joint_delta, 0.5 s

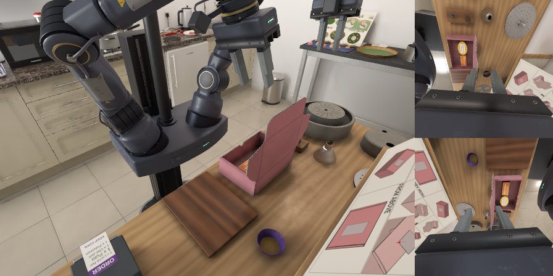R joints -2 30 55 62 -36 96 -49, 475 -37 411, 19 25 -95, -98 -6 -21, 50. L joints 17 9 23 64 -10 96 -85, 456 290 411, 20 -24 -95, 98 9 18, 30. Torso joints 530. Base. Camera 748 -382 586, -63 50 -60, 63 77 -3

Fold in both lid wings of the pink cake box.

R501499500500501500501500 L499495502508492492481500
